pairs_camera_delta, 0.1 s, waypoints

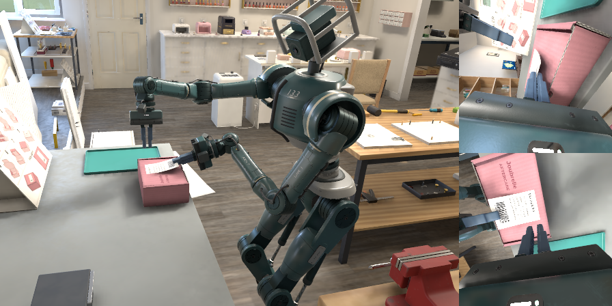R -293 -30 1407, 1 98 17, -96 6 -28, 9. L -191 31 1414, -94 32 -15, 22 86 46, 0. Base. Camera 688, 5 -92 -39

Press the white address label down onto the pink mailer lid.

R: position x=+12 y=+45 z=-18 rotation rx=-0.8 ry=+0.1 rz=-0.3 grip=+1 | L: position x=-1 y=+0 z=+0 rotation rx=+0.1 ry=+0.2 rz=+0.6 grip=+1 | base forward=+0 left=+0 turn_left=+0.0
